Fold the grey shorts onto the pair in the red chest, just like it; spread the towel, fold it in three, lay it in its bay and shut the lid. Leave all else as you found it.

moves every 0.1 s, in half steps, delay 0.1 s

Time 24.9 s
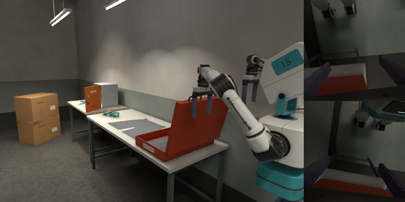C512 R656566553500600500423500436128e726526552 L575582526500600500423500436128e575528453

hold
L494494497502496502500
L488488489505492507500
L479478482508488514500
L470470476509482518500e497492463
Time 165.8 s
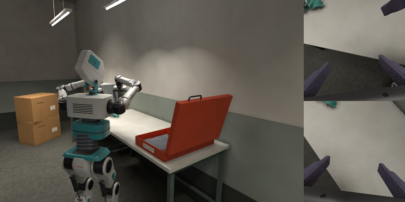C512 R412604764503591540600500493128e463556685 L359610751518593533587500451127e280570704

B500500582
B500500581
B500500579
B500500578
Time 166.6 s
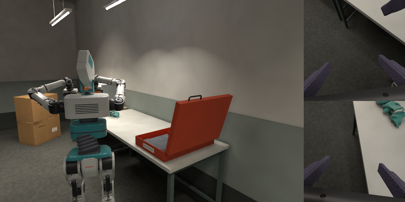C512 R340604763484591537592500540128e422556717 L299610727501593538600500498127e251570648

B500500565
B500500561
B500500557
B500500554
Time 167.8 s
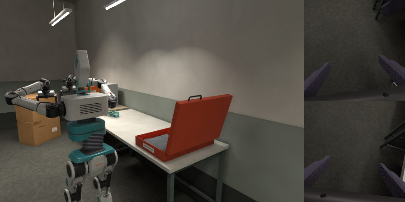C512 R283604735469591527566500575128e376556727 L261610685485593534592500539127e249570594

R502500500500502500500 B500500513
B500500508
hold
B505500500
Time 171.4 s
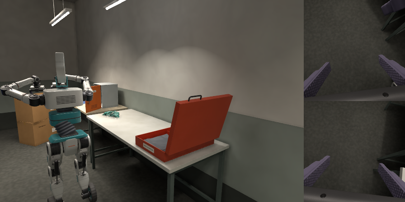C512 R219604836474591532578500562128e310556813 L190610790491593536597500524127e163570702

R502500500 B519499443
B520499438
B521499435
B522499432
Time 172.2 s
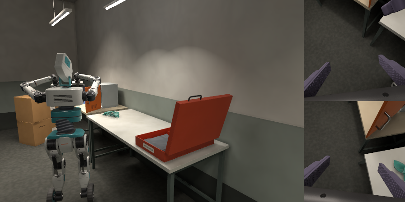C512 R273604873490591539597500525128e347556815 L227610844506593537598500482127e167570774

B526498419
B526498418
B527498418
B527498418
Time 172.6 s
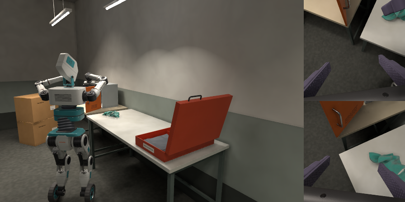C512 R311604883500591541600500500128e368556808 L259610866515593534591500458127e184570814

B527498418
B526498418
B526498419
B526498421
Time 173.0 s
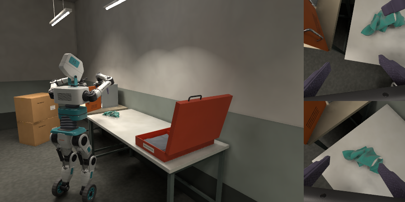C512 R351604884510591539597500474128e386556797 L296610880523593529577500436127e210570849

B525498423
B524499425
B523499427
B522499431
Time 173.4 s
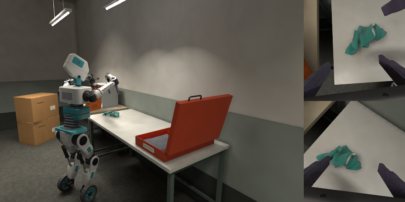C512 R386604875519591536588500452128e400556782 L332610885530593523560500420127e241569875

B521498435
R500500500 B520499438
B519499442
B518499447
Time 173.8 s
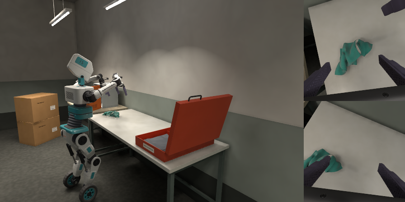C512 R413604862526591532577500436128e409556768 L363610882533593516543500410127e271569890

L498500502 B516499452
R500500502 B514500457
B512500462
B510500468
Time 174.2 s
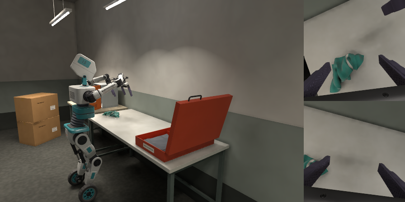C512 R430604850530591528567500426128e413556757 L383610876535593512531500405127e293570897

B508499474
B507500479
R498498500 B505500485
R497500504 L498500502 B503500491
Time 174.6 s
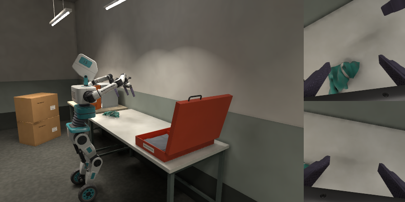C512 R438604843532591526562500422128e415556752 L393610872536593509524501403127e304570899

R498500502
hold
hold
hold
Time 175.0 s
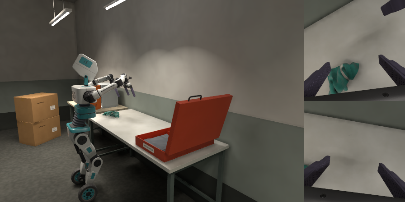C512 R439604842532591525562500421128e415556751 L393610872536593509524500403127e305570899

R498502502 L498502500
R489510506502494498500 L491506504500498500500
R480520510507486497500 L480512508500496500500
R471532515509480496500 L469520512500494500500
R461540521511474496500 L462526515500492498500
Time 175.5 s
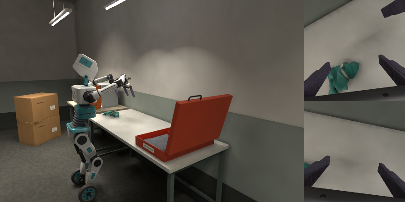C512 R436607844532590531567502426128e417558749 L390612873536593510526500403127e301571901

R457542522511472496500 L458528516500492498500
R457542522511472496500 L458526516500492500500
R457544522511472496500 L460526517500492500500
R457542520511472496500 L460528517500492500500
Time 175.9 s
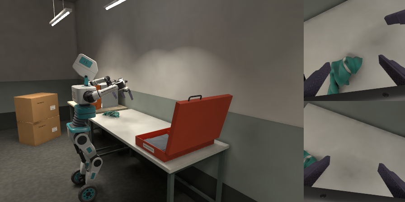C512 R426617849527586544581504442128e421564745 L381617877537592513532500405127e291575903

R455542522511472496500 L458528516500492500500
R455542520511474496500 L458526516500492500500
R455542520511474496500 L458526516500492500500
R455542520513472494500 L458528516500492500500
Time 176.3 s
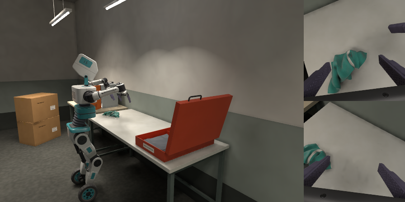C512 R416626854519581556592505461128e423571743 L372624881537592515538500407127e280579904

R455542520513472494500 L460526517500492500500
R455542520511472496500 L460526517500492500500
R455542520511472496500e503528505 L458528516500492500500
R455542520511472496500 L458526516500492500500
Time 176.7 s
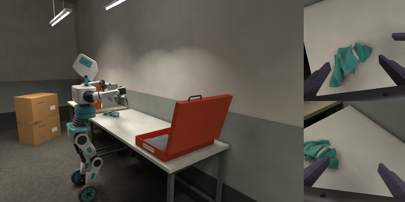C512 R406636858509574566598504482128e425578743 L362630884536592517543500410127e269583903

R453542519511472496500 L458526516500492500500
R456540518511474496500 L460526517500494500500
R465532514509480496500 L469520514500494500500
R476524510507486497500 L478514508
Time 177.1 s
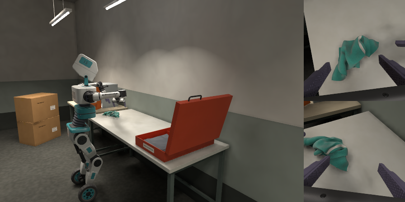C512 R396645862497569573600501503128e425586745 L353635888536591519548500412127e259586900

R487512506504492499500 L489508504500498500500
hold
L500500500
hold
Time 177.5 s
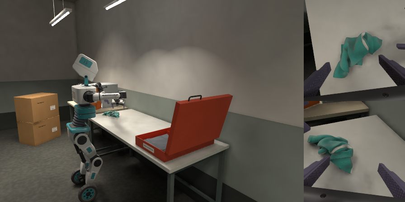C512 R394647863494567574600500508128e425587745 L351637889535591520549500413127e257587899

hold
hold
R502500500
hold
L500500500
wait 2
L499504506499506504495
L496510511498512508484
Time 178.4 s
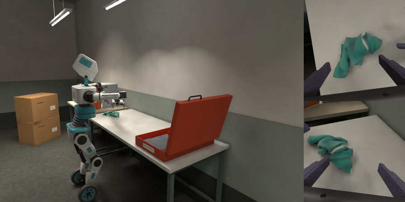C512 R394647863494567574600500508128e425587745 L351637889535592519548500412127e257587899

L493516517498518512500
L490520520495524515474
L490522520495526515500
L488522520497526516490
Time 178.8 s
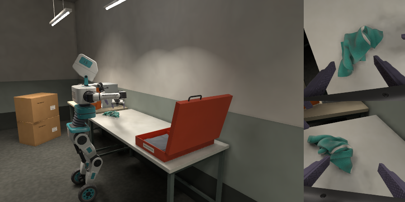C512 R394647863494567574600500508128e425587745 L349641893527596511532501405101e258587900

L486524518497524516500
L486526518497524518489
L484526517497524518500
L485526515495526515491e512496502
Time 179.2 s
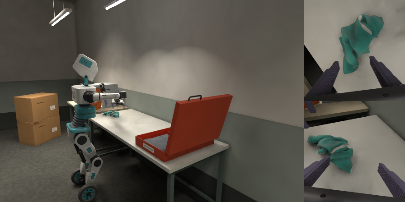C512 R394647863494567574600500508128e425587745 L346647897516599503513501401080e261588901

L482528517498526512500
L482528517500526508493
L483532515500528508500
L483532513503530507492
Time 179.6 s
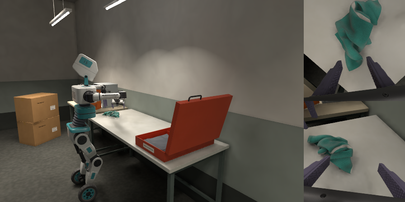C512 R394647863494567574600500508128e425587745 L342654901508600499491500400064e262588901

L481534513503530505500
L479536512501528504493
L480538510501528504500
L480540510501530504492
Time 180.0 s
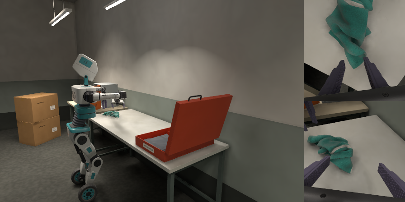C512 R394647863494567574600500508128e425587745 L338662903505600499469501405049e260590900

L478540508503530505500
L478540506503528505497
L480532506501522504500
L485524505499516504500
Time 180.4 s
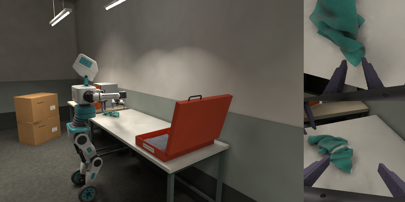C512 R394647863494567574600500508128e425587745 L333670905501600500449501414038e259591900

hold
hold
hold
L500500500
L500504500
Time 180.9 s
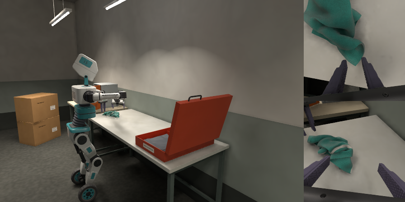C512 R394647863494567574600500508128e425587745 L332672905500600500447500415038e259591900

L502516498
L504528499
L502538498
L503542496502500498500
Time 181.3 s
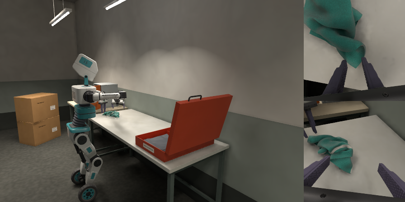C512 R394647863494567574600500508128e425587745 L333677905500600500447500415038e260592900

L502534498
L500522500
L500516500
L500512500
